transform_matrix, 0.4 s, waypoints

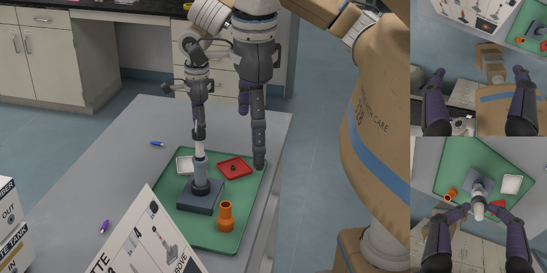R 428 -253 229, 0 0 -100, 10 -100 0, 30, tips 0 -23 146, 0 23 146. L 369 177 481, 0 0 -100, 0 -100 0, 126, tips 0 75 146, 0 -74 147. Base. Camera 471 767 848, -5 -85 -53, -100 7 -2
right matrix: 0.995 0.097 -0.002 0.428 0.097 -0.995 0.001 -0.253 -0.002 -0.001 -1.000 0.229; gripper: 0.030; thumb: 0.000 -0.023 0.146; index: 0.000 0.023 0.146
left matrix: 1.000 0.000 -0.003 0.369 0.000 -1.000 0.001 0.177 -0.003 -0.001 -1.000 0.481; gripper: 0.126; thumb: 0.000 0.075 0.146; index: 0.000 -0.074 0.147
base: 0.000 0.000 0.000

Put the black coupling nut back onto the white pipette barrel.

right matrix: 0.719 0.695 0.002 0.428 0.695 -0.719 0.002 -0.253 0.003 0.000 -1.000 0.189; gripper: 0.015; thumb: 0.000 -0.012 0.142; index: 0.000 0.007 0.141
left matrix: 1.000 0.000 -0.002 0.369 0.000 -1.000 0.000 0.177 -0.002 0.000 -1.000 0.481
base: 0.000 0.001 0.000
